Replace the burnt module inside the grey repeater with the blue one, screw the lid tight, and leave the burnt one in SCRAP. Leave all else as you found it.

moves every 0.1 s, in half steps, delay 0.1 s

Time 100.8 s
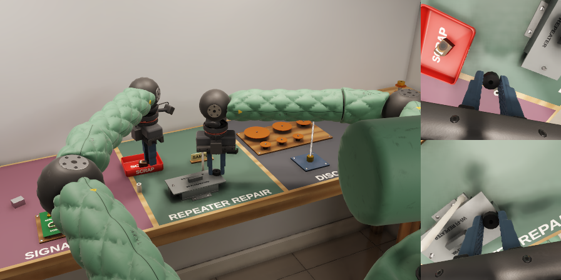C528 R501685548501600500600499496024e627628529 L453677552500600500553500415024e437614425

R500496497501608501500
R500496497501612501500e490504501
R499496499501612501500
R497496497500612500500
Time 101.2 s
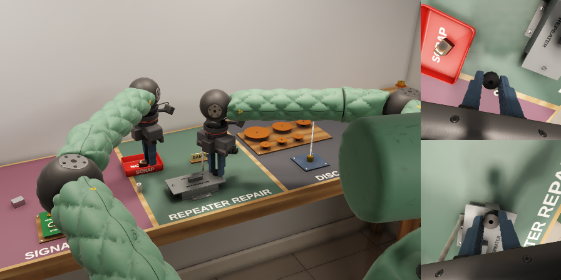C528 R502685548500600499567499426024e627627529 L453677552500600500553500415024e437614425

R499496499501610499500e490502501
R499496499501610499500
R499496499501612499500
R499496499503612500500
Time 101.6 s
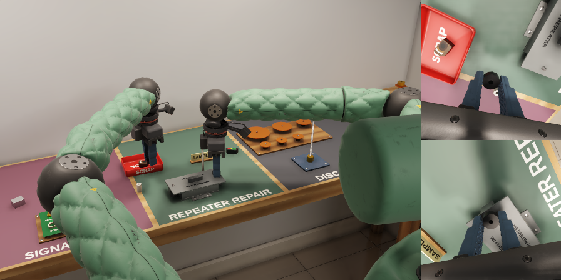C528 R502685548500600499490499401024e627626529 L453677552500600500553500415024e437614425

R499496499503610500500e490500501
R499496499503610500500
R499496499503612500500
R499496499501610499500e486506503
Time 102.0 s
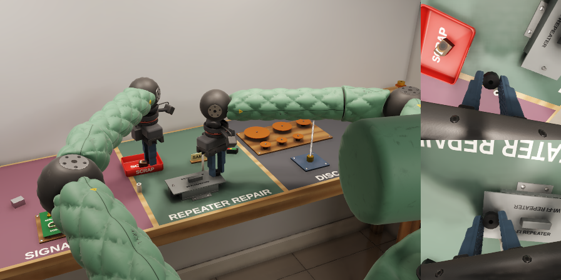C528 R502685548500600499420500440024e627626529 L453677552500600500553500415024e437614425

R499496499501612499500
R499496499501610499500e483500503
R499496499501612499500
R499496499501610499500
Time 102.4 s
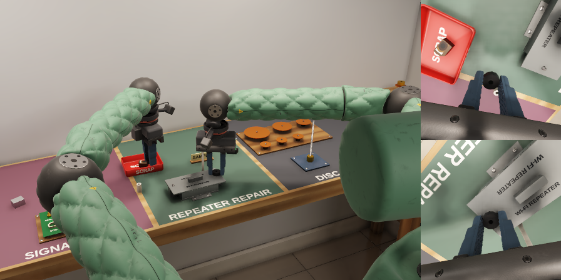C528 R501685548500600499402500520024e627625529 L453677552500600500553500415024e437614425

R500496500501610499500e487500501
R500496500501610499500
R500496500501612499500
R499496499500604500500
